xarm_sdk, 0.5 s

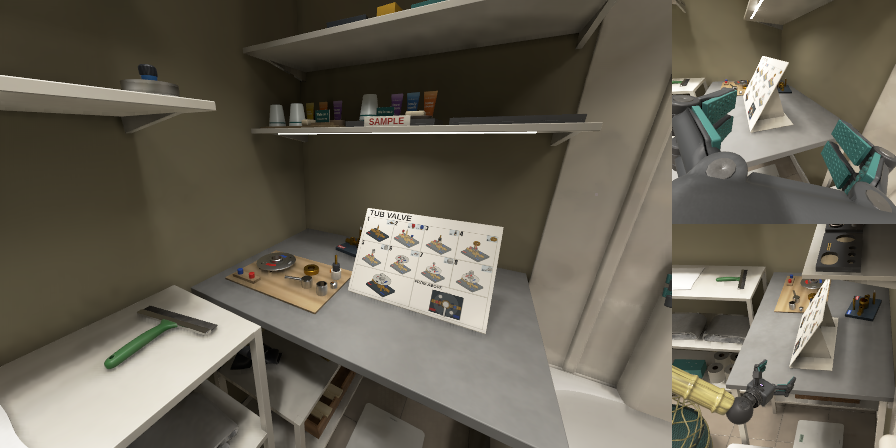R 869 -238 223, 28 95 -11, 92 -30 -24, 112. Base. Head 35 19. Camera 127 52 513, 78 54 -33, 57 -82 0
arm.set_servo_cartesian([869.3, -237.7, 222.8, -114.2, -74.6, 6.9])
arm.set_gripper_position(850)
base.move(0.0, 0.0, 0.0)
head.move(34.8, 19.0)

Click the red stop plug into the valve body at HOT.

arm.set_servo_cartesian([869.0, -193.8, 209.5, -127.3, -67.6, 10.4])
